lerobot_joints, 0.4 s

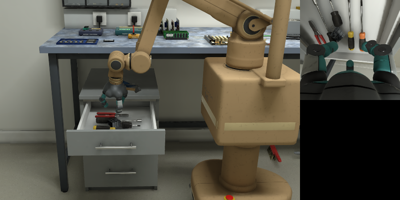R joints 2 64 161 -12 86 -53, 580 -62 151, 7 -21 -97, 62 77 -13, 62, tips 0 -42 120, 35 20 119, -36 21 119. Torso joints 18. Camera 491 1389 709, -5 -94 -35, -100 4 1
{"j1.pos": 1.7, "j2.pos": 64.3, "j3.pos": 161.4, "j4.pos": -12.3, "j5.pos": 85.9, "j6.pos": -53.2, "grip.pos": 46, "thumb_x.pos": 0.0, "thumb_y.pos": -41.6, "thumb_z.pos": 119.5, "index_x.pos": 35.4, "index_y.pos": 20.4, "index_z.pos": 119.0, "middle_x.pos": -35.7, "middle_y.pos": 20.6, "middle_z.pos": 119.3, "t1.pos": 18.0}

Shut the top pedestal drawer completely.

{"j1.pos": -12.3, "j2.pos": 66.3, "j3.pos": 160.1, "j4.pos": -20.7, "j5.pos": 92.1, "j6.pos": -28.1, "grip.pos": 41, "thumb_x.pos": 0.0, "thumb_y.pos": -40.0, "thumb_z.pos": 120.1, "index_x.pos": 34.9, "index_y.pos": 20.0, "index_z.pos": 119.8, "middle_x.pos": -34.9, "middle_y.pos": 20.0, "middle_z.pos": 120.0, "t1.pos": 18.0}
